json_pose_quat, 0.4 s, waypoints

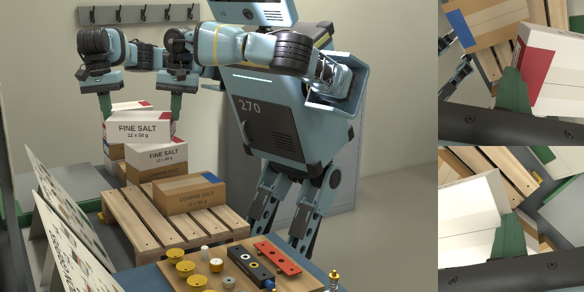R 619 -126 1102, -7 9 -99, 65 -75 -11, 0. L 487 13 1103, 7 -8 -99, 66 -74 11, 0. Base. Camera 1316 1071 1453, -65 -69 -31, -73 69 -1
{"right": {"position": [0.619, -0.126, 1.102], "rotation": [0.056, -0.936, -0.347, 0.015], "gripper": 0.000}, "left": {"position": [0.487, 0.013, 1.103], "rotation": [0.048, 0.933, 0.357, 0.021], "gripper": 0.000}, "base": [0.000, 0.000, 0.000]}

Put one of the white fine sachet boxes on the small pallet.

{"right": {"position": [0.613, -0.118, 1.104], "rotation": [0.070, -0.933, -0.352, 0.018]}, "left": {"position": [0.491, 0.008, 1.107], "rotation": [0.064, 0.932, 0.356, 0.027]}, "base": [0.002, -0.011, 0.096]}
